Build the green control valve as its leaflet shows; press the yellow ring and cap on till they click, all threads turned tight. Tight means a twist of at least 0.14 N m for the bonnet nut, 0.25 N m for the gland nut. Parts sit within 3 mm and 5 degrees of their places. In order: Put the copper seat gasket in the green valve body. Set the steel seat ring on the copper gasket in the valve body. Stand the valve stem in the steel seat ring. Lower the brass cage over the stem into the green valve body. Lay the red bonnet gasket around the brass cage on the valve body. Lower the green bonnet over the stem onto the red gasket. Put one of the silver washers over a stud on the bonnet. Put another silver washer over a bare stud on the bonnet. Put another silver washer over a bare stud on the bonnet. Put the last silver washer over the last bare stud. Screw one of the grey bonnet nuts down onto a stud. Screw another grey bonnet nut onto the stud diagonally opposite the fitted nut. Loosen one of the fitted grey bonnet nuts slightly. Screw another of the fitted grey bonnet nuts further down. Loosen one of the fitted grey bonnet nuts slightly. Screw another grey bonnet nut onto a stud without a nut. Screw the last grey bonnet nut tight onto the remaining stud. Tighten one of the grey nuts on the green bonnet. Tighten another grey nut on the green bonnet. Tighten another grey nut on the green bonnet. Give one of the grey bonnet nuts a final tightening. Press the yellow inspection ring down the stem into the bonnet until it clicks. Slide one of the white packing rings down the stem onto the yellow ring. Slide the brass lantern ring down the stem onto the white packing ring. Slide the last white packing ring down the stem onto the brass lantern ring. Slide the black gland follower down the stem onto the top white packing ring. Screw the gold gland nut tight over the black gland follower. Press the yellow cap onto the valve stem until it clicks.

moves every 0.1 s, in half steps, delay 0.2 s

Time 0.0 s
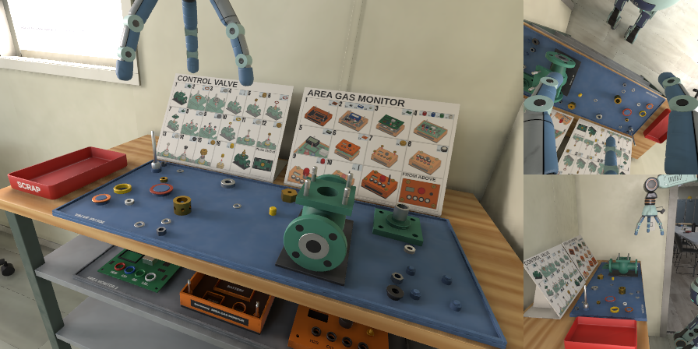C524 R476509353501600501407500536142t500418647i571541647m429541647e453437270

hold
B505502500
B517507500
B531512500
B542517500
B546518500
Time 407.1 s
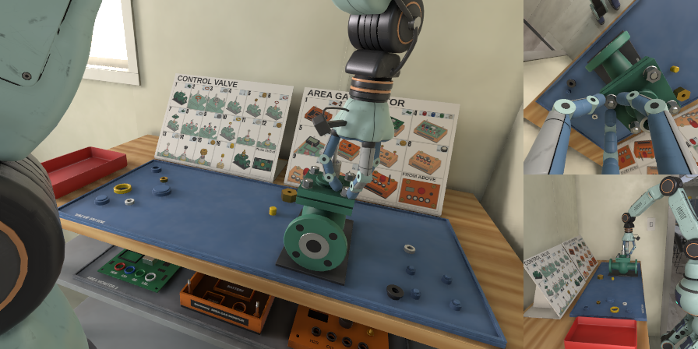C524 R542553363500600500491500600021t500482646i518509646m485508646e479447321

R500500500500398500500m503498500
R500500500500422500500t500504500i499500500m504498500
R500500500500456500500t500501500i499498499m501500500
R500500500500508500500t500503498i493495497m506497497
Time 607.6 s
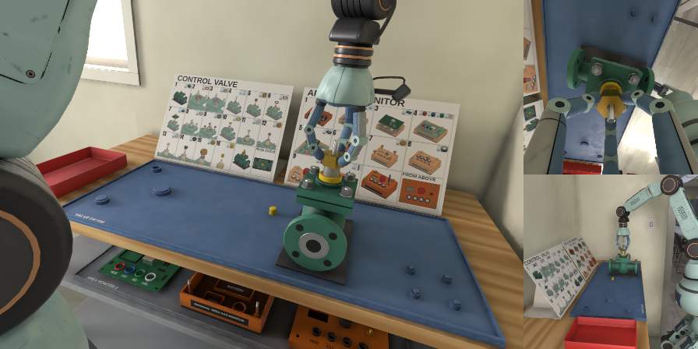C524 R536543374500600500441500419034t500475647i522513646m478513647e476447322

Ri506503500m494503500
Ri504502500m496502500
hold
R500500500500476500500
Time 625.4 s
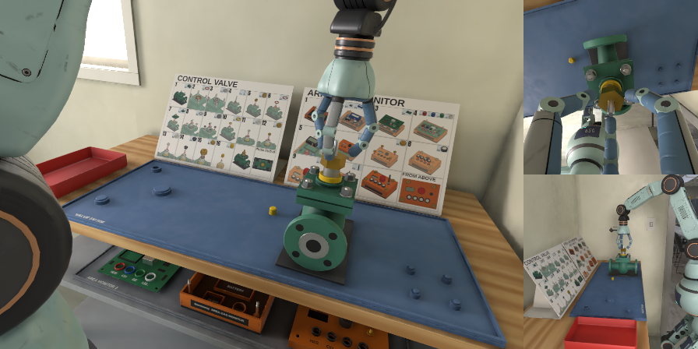C524 R536539374500600501550501413045t500470646i527515647m473515646e475446321

R465476540500492500500t500503501i497498501m502499501
R456518548498490501500t500501502i499500502m501500502
R453552552498490501500t500502499i496498499m503498499
R455570551500490500500t500513495i484491492m515491493
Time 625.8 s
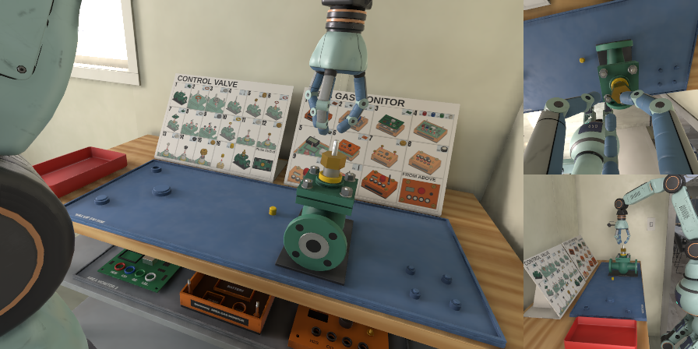C524 R531531380500600500553500415034t500475646i521512646m478513646e472445320

R455574551502490499500t500504499i495497498m504497499
R458576547502490499500t500508497i491494495m509495496
R462580539501490502500t500494503i508505504m493504504
R469584534501492502500
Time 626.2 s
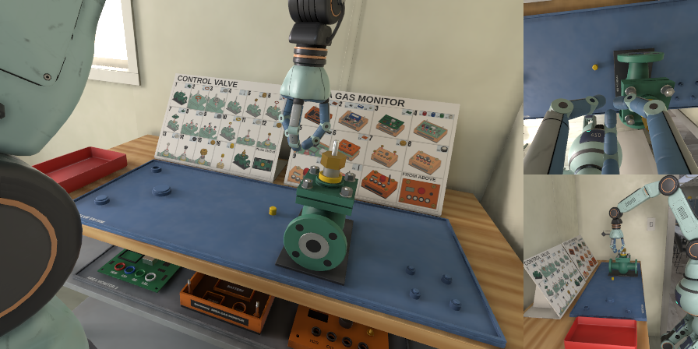C524 R521547391501600500560499420015t500482644i512507643m487508643e473448327

R474590529502492499500t500494503
R481586522502494499500
R486582513503494501500
R492568508
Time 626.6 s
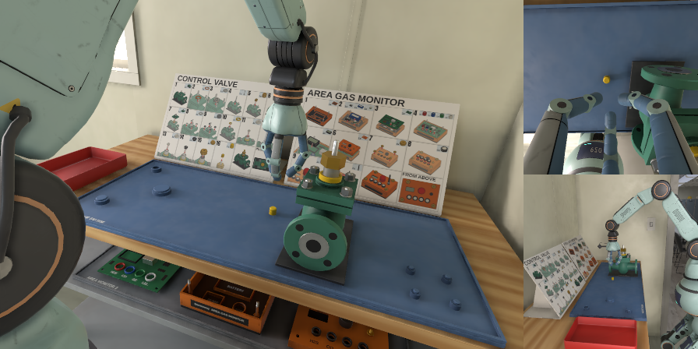C524 R514566398500600499565499424028t500478647i518511646m481511646e475454337

R497546503502498499500
R500526500
R499508498
hold
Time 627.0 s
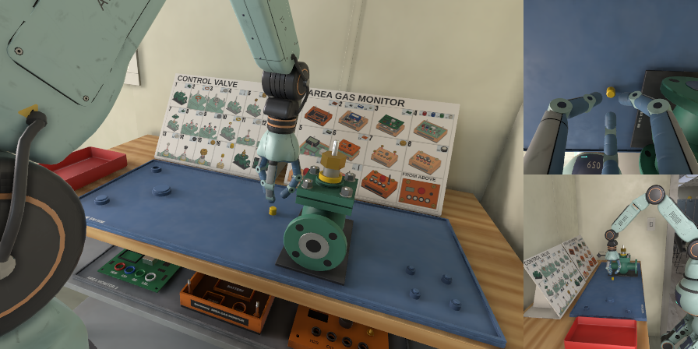C524 R513579400500600500567500425029t500477647i519511646m481511647e478459344

hold
R500514500
R502530499
R503532501
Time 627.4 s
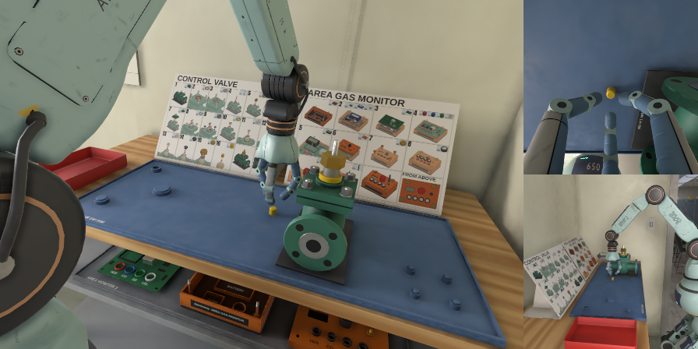C524 R513579400500600501567500425029t500477647i519511646m481511647e478459344

R500528500
R500524500
R500518500
R500510500
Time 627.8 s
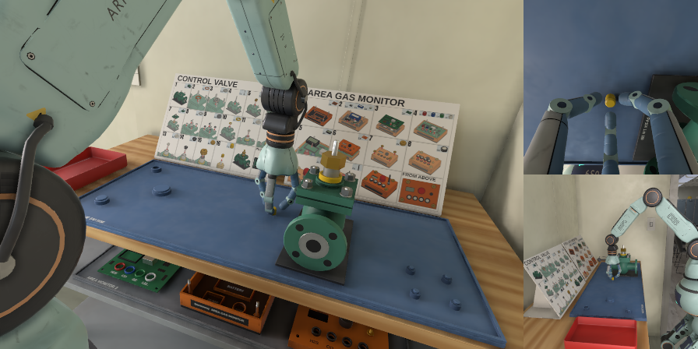C524 R513586400500600500567500425029t500477647i519511646m481511647e480462347

hold
hold
Rt500506500i497498500m504498500
hold
Rt500506500i496498500m504497500
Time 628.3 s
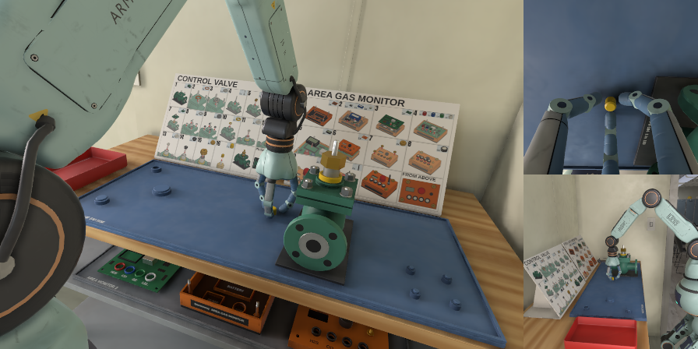C524 R513588400500600501567500425028t500477647i519511646m481511647e481464348

Rt500506500i496498500m504497500
Rt500506500i496498500m504497500
Rt500506500i496497500m505498500
Rt500502499i499499499m502499499
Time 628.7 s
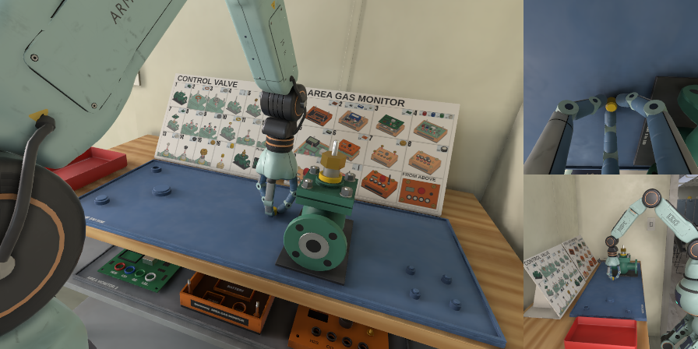C524 R513588400500600501567500425016t500486647i514509646m485508647e481464348

Rt500507496i492495496m509495495
Rt500512493i485491491m516491490
Rt500515491i481489488m519489487
Rm518489488
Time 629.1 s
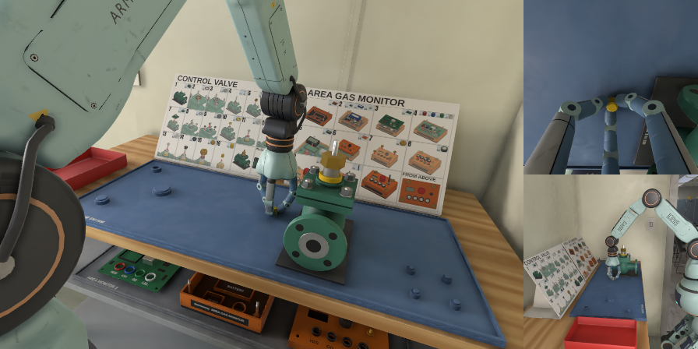C524 R513588400500600501567500425012t500488647i514508646m487507647e481464348

hold
Rt500513493
hold
hold
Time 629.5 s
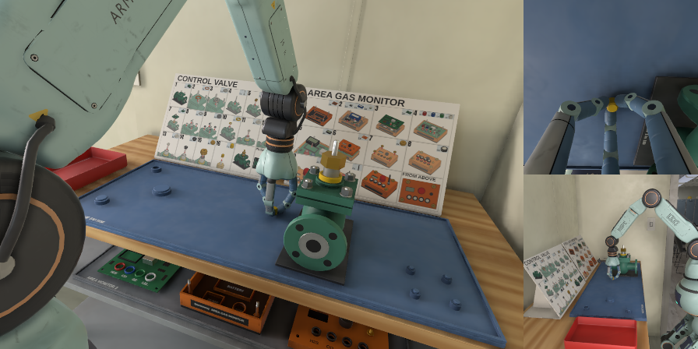C524 R513588400500600501567500425011t500489646i513508646m488507646e481464348

R500488500
R500476500
R500458500
R502440499
R506420495
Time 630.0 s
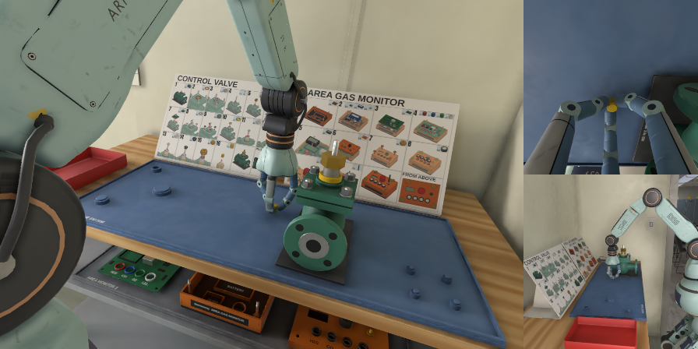C524 R513585400500600501567500425011t500489646i513508646m488507646e480462347

R510404489
R516398482
R522402475498500501500
R531404466i481490488m517490489
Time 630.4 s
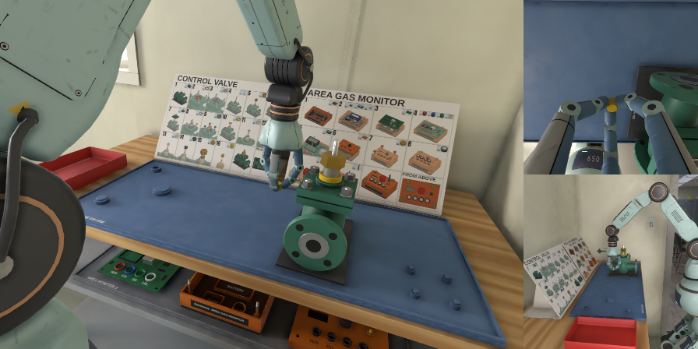C524 R514568398500600501567500425011t500489646i513508646m488507646e476455338

R537408460
R542416453
R546422447
R550428445
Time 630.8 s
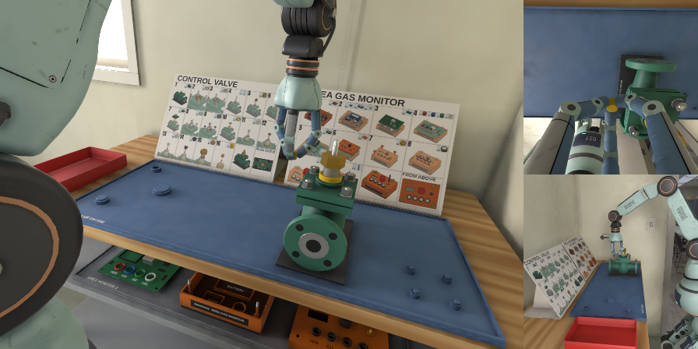C524 R520547391500600501567500425011t500489646i513508646m488507646e473448328

R549434448
R541452455
R530472465
R518486481
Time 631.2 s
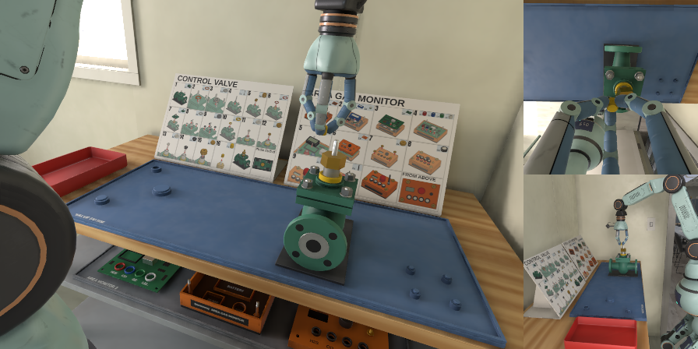C524 R531530379500600501567500425011t500489646i513508646m488507646e472445320

Rm518491489
hold
hold
hold
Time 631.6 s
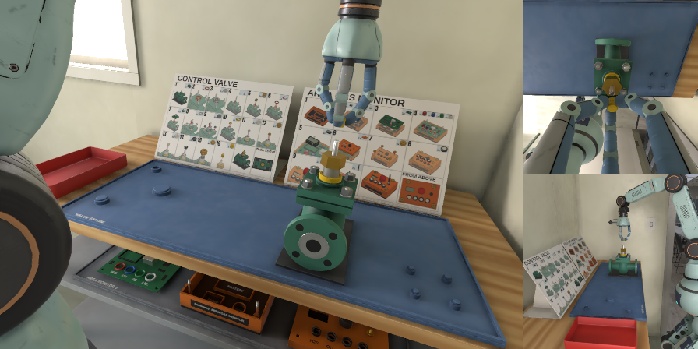C524 R535526374500600500567500425011t500489646i513508646m488507646e472444318

R500516500
R499530498
R499530498
R500522500
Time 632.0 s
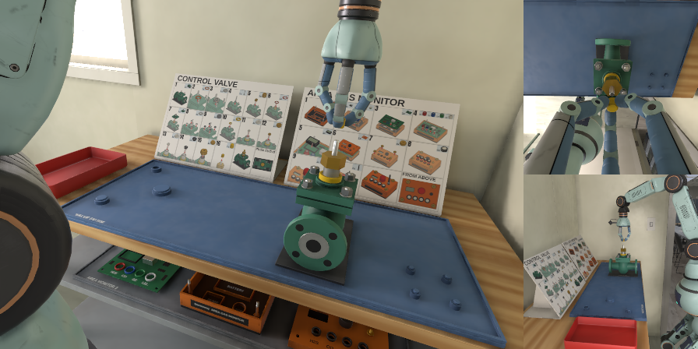C524 R535528374500600500567500425011t500489646i513508646m488507646e472444319

R500518500
R500516500
R500510500
hold
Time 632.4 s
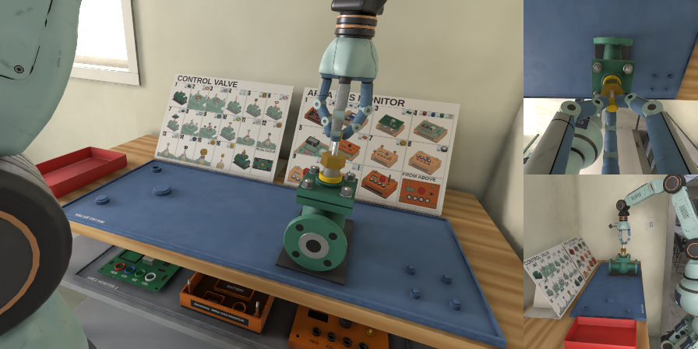C524 R535533374500600500567500425011t500489646i513508646m488507646e473445319

hold
R500506500t500516491i477487484m522489486
R500514500t500526483i467481471m532483473
R500518500t500530479i463479465m536480467
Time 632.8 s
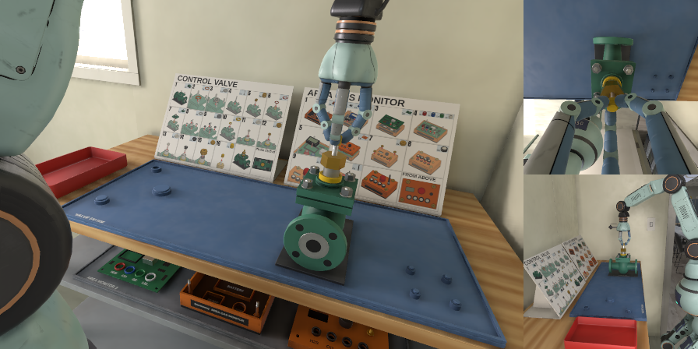C524 R535535374500600500567500425011t500489646i513508646m488507646e473445320

R499520498m537480467
R499518498
Rm536480468
Rt500530478i465479468m536479467
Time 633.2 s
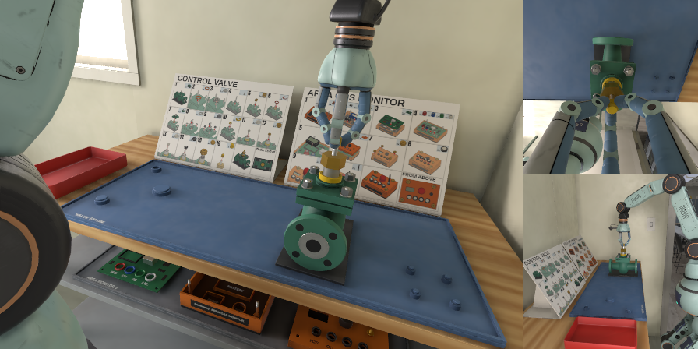C524 R535536374501600500567500425009t500490645i512507645m489507645e474445320

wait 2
R500502500
R500488500
R499478498
R499472498
R500482500
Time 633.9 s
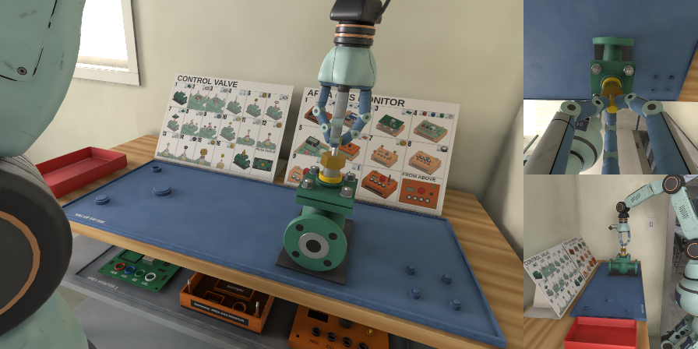C524 R535535374500600500567500425009t500490645i512507645m488507645e473445320

R500492500
hold
Ri463480466
hold
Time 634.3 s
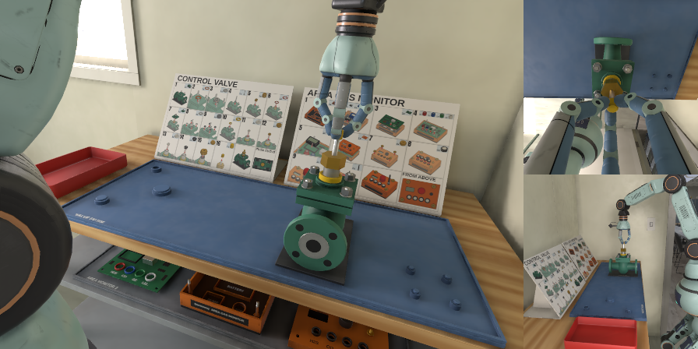C524 R535532374500600500567500425009t500490645i513507645m488506645e473445319

hold
R500506500
R500516500
R500520500
R500516500
R499510498
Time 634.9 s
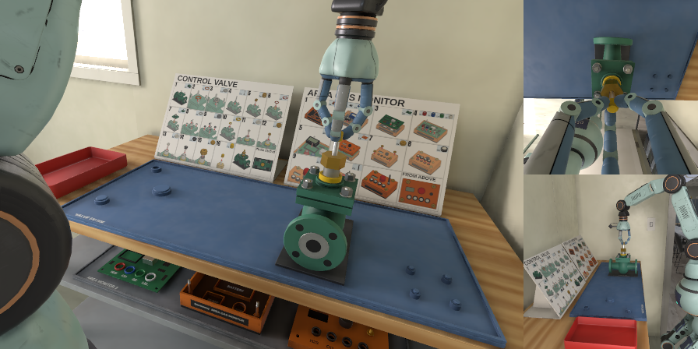C524 R535534374500600500567500425009t500490645i513507645m488506645e473445320

hold
hold
Rt500523485i470484477m530485477
Rt500508496i489494494m512495494
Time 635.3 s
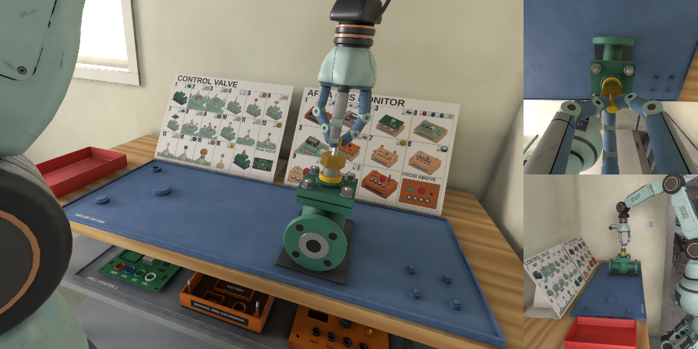C524 R535536374500600500567500425009t500490645i513507645m488505645e474445320

Rt500499500i501500500m500501500
Rt500497500i502501500m497501500
R500502500t500496500i503502500m496502500
Rt500489500i507505500m492505500
Rt500489501i508505501m493505501
Rt500493501i504502501m496503501
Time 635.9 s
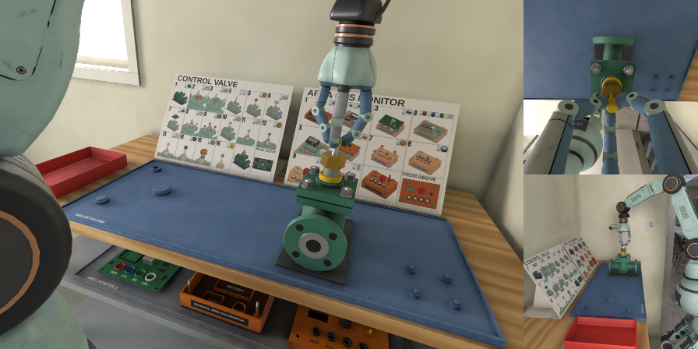C524 R535536374500600500567500425016t500486646i516509646m485507645e473445320

Ri500500501
Rm500501500
Rm500501500
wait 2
R500484500
R500466500t500494500i505503500m495503500
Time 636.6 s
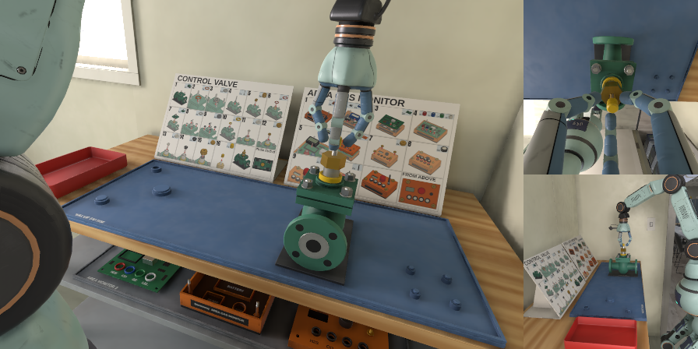C524 R535536374500600500567500425032t500476647i521512647m479512646e473445320

R498444496t500491500i508505500m492505500
R492428492
R477418477
R465418465
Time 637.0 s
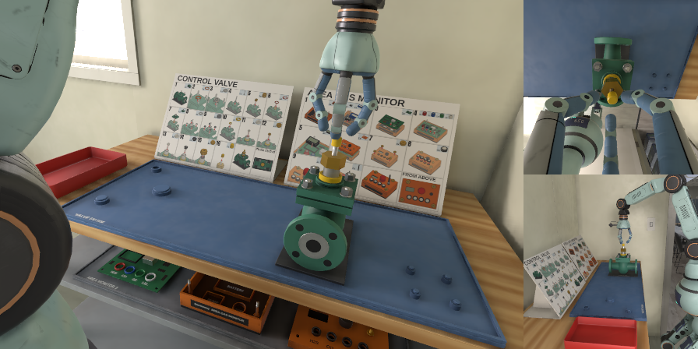C524 R535529374500600500567500425041t500471647i524514647m476514646e472444318

R464432463
R471452469
R484474483
hold
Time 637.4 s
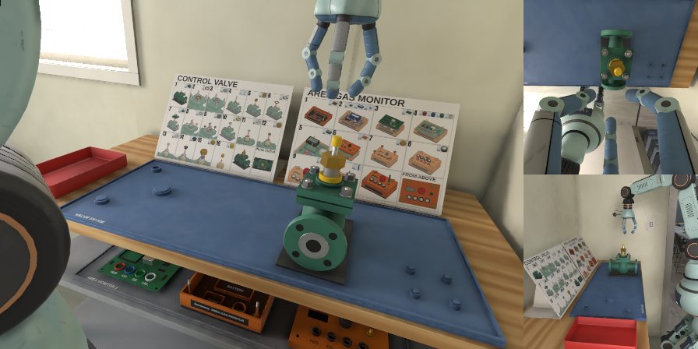C524 R529512367501600500567500425050t500467647i528517647m472517646e463440311

R500500500
hold
hold
hold
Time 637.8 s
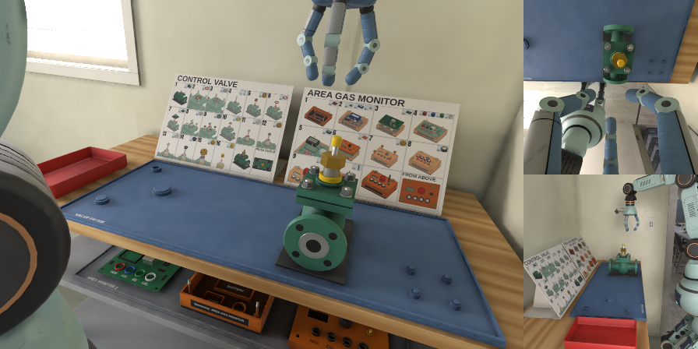C524 R527508365500600500567500425050t500467647i528517647m471517646e461440308

hold
hold
hold
hold
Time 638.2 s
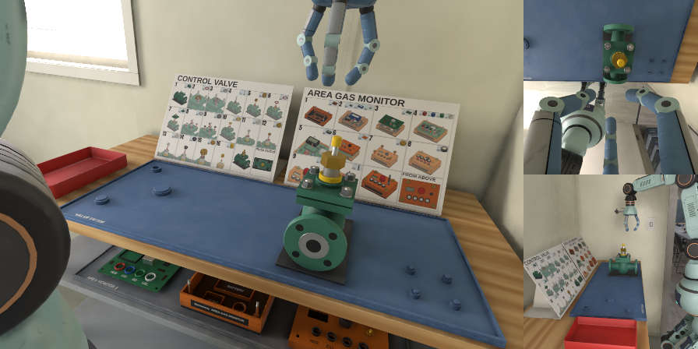C524 R526508365500600500567500425050t500467647i528517647m471517646e461440308

hold
hold
hold
hold
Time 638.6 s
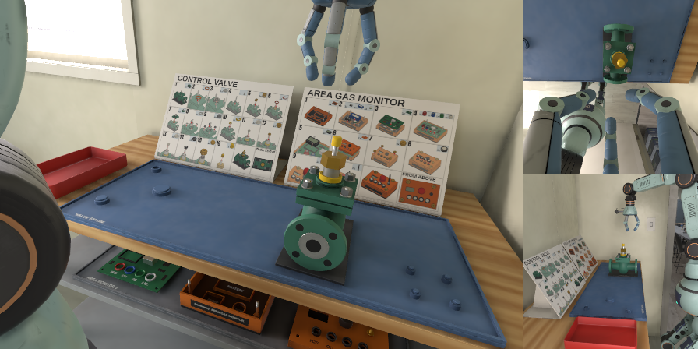C524 R526508365500600500567500425050t500467647i528517647m471517646e461440308

done
